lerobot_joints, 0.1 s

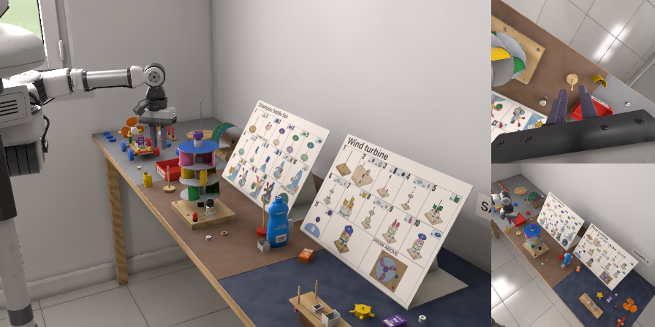R joints -62 102 85 103 77 92 114, 727 80 172, 0 -1 -100, -41 91 -1, 22. Torso joints 595. Base. Camera -276 -1149 698, 71 61 -35, 65 -76 0
{"j1.pos": -62.1, "j2.pos": 101.8, "j3.pos": 84.7, "j4.pos": 102.9, "j5.pos": 76.9, "j6.pos": 92.3, "j7.pos": 114.1, "grip.pos": 20, "t1.pos": 595.1, "forward.pos": 0.0, "left.pos": 0.0, "turn_left.pos": 0.0}

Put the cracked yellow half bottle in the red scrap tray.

{"j1.pos": -65.7, "j2.pos": 99.6, "j3.pos": 88.9, "j4.pos": 101.9, "j5.pos": 80.0, "j6.pos": 88.8, "j7.pos": 103.4, "grip.pos": 17, "t1.pos": 595.1, "forward.pos": -0.1, "left.pos": 0.0, "turn_left.pos": 0.0}
